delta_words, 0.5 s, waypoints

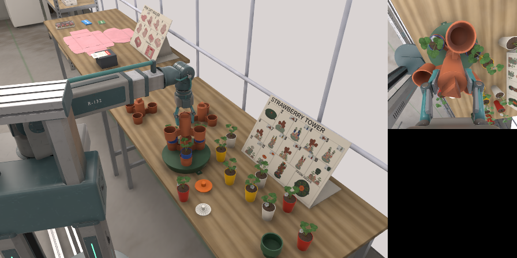R -52 812 1169, 0 100 0, 97 0 26, 51. Base. Camera 1729, -1 59 81, 100 2 0

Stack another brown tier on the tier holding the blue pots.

R right 1 down 13 near 1 tipaway 0 close 10 B500500500
